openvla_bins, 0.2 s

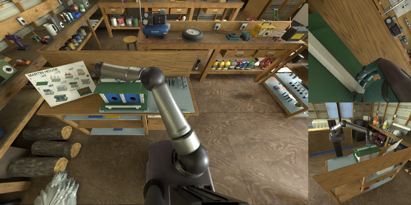R -267 -182 820, 25 50 83, -5 -85 53, 12, tips 16 32 125, 23 60 125, 6 59 125, -10 43 56, -20 39 56. Base. Head 0 56. Camera 808, 0 -56 -83

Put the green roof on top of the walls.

128 129 129 129 128 128 31 127 108 135 129 137 131 128 138 133 128 128 128 128 127 129 128 128 128 128 128
